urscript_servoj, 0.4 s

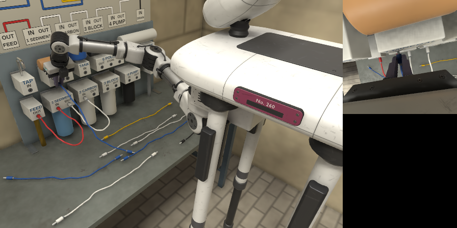R joints 19 105 -81 77 81 -88 59, 881 203 336, 43 0 -90, -2 -100 0, 13. Torso joints 620. Base. Camera -154 637 855, 54 -63 -55, -74 -67 3
servoj([0.3392, 1.8303, -1.4216, 1.3415, 1.4069, -1.5387, 1.0273])
rq_move(226)
set_torso([0.620])
set_base([0.000, 0.000, 0.0000])

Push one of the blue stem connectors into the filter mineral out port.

servoj([0.3197, 1.8244, -1.4259, 1.2932, 1.3987, -1.5309, 0.9983])
rq_move(254)
set_base([0.000, 0.000, 0.0001])
